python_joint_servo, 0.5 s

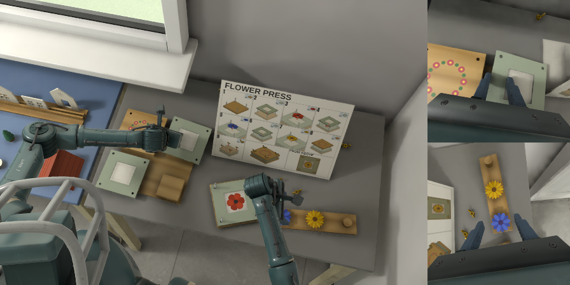R joints 38 43 -43 102 28 -110 -77, 475 -342 94, 15 -44 -89, -94 -33 0, 65. L joints 66 24 -88 86 36 -71 -102, 577 93 59, 54 6 -84, 11 -99 0, 34. Torso joints 391. Base. Camera 42 -307 1358, 39 18 -90, 42 -91 0
right.servo_j([0.662, 0.747, -0.752, 1.785, 0.497, -1.925, -1.341])
right.gripper.move(0.065)
left.servo_j([1.156, 0.418, -1.544, 1.505, 0.625, -1.244, -1.776])
left.gripper.move(0.034)
torso.move(0.391)
base.move(0.000, 0.000, 0.000)

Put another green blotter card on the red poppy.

right.servo_j([0.661, 0.747, -0.753, 1.785, 0.496, -1.923, -1.342])
left.servo_j([1.221, 0.438, -1.536, 1.562, 0.685, -1.298, -1.782])
left.gripper.move(0.031)
